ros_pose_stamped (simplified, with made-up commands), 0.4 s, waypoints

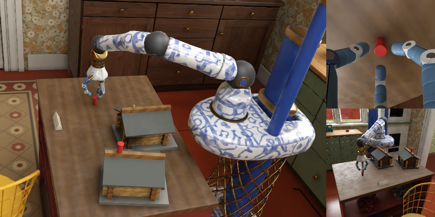R 519 -375 61, 0 0 -100, 34 -94 0, 38, tips 0 -27 147, 23 13 146, -23 13 146. Base. Camera 878 1086 1077, -36 -74 -57, -93 32 17
pose: {position: {x: 0.5189, y: -0.3750, z: 0.0608}, orientation: {x: -0.985, y: -0.173, z: -0.003, w: 0.001}}
gripper: {position: 0.0379}
thumb: {thumb_x: 0.0000, thumb_y: -0.0273, thumb_z: 0.1466}
index: {index_x: 0.0231, index_y: 0.0134, index_z: 0.1462}
middle: {middle_x: -0.0233, middle_y: 0.0135, middle_z: 0.1462}
base: {forward: 0.0000, left: 0.0000, turn_left: 0.000}

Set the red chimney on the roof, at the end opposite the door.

pose: {position: {x: 0.5195, y: -0.3750, z: 0.0305}, orientation: {x: -0.985, y: -0.173, z: -0.003, w: 0.001}}
gripper: {position: 0.0285}
thumb: {thumb_x: 0.0000, thumb_y: -0.0209, thumb_z: 0.1466}
index: {index_x: 0.0195, index_y: 0.0111, index_z: 0.1462}
middle: {middle_x: -0.0193, middle_y: 0.0115, middle_z: 0.1462}
base: {forward: -0.0001, left: 0.0000, turn_left: 0.000}
